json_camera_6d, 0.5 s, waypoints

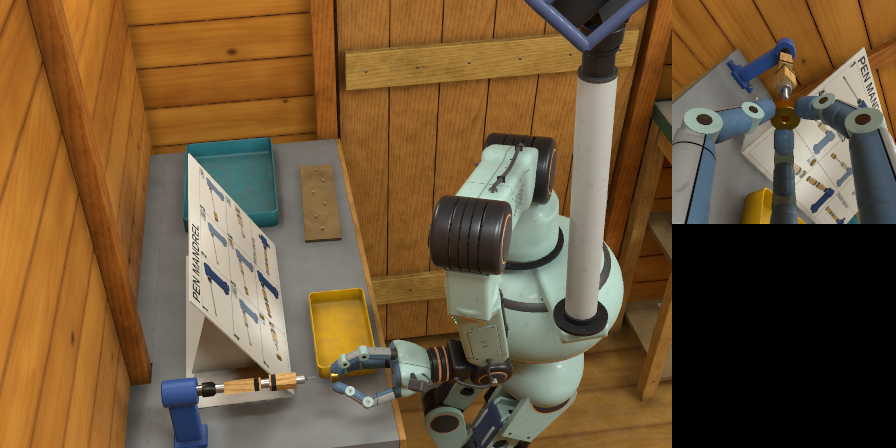R 6 251 1427, -99 10 -8, -12 -93 35, 19, tips 0 -17 146, 17 9 146, -15 9 146. Base. Camera 1219, -3 -78 -63
{"arm": {"position": [0.006, 0.251, 1.427], "rotation": [0.041, -0.357, -0.933, -0.124, -0.929, 0.350], "gripper": 0.019, "thumb": [0.000, -0.017, 0.146], "index": [0.017, 0.009, 0.146], "middle": [-0.015, 0.009, 0.146]}, "base": [0.000, 0.000, 0.000]}

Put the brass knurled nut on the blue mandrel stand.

{"arm": {"position": [-0.006, 0.252, 1.426], "rotation": [0.043, -0.358, -0.933, -0.127, -0.928, 0.350], "gripper": 0.004, "thumb": [0.000, -0.006, 0.141], "index": [0.003, 0.001, 0.139], "middle": [-0.002, 0.001, 0.140]}, "base": [0.000, 0.000, 0.000]}
